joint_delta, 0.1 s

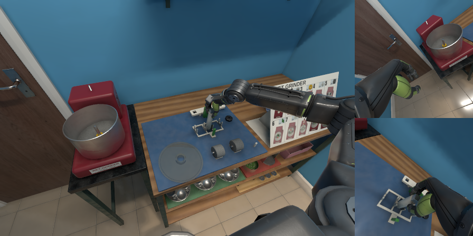R joints 75 68 -88 97 60 -49 41, 537 -373 127, 0 1 -100, 100 -2 0, 23, tips 15 27 125, 24 65 126, 6 66 125, -10 41 66, -22 39 60. L joints 37 92 -14 128 84 -78 39, 382 356 325, -1 -1 -100, -100 1 1, 21, tips 15 -29 125, 24 -64 125, 6 -65 125, -10 -40 66, -22 -39 59. Torso joints 415. Base. Head -21 45. Camera 97 -29 627, 66 -25 -71, -35 -94 0

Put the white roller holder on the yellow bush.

R500500500500500500500481t503530488i498484494m500487494r500500497l501500497 L500500500500500500500501t500500500i500500500m500499500r500500500l501500500 B500500500 E501500
